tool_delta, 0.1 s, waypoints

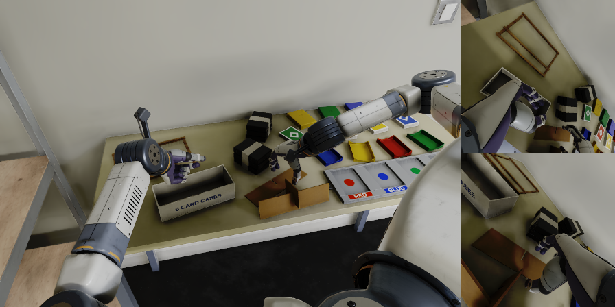R 143 638 683, 0 100 0, -61 0 79, 65, tips 15 7 124, 24 87 125, 6 87 125, -10 40 66, -22 39 60. L -106 524 620, 79 38 48, 59 -69 -42, 17, tips 15 -31 124, 24 -63 126, 6 -63 125, -10 -40 66, -21 -39 59. Base. Camera 671, -2 63 78, 100 3 0

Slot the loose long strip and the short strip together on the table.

R500500519500500500501t500500500i500500500m500501500r500500499l500500500 L500500500500500500499t500499501i500501500m500500500r500500500l500500499 B500500500
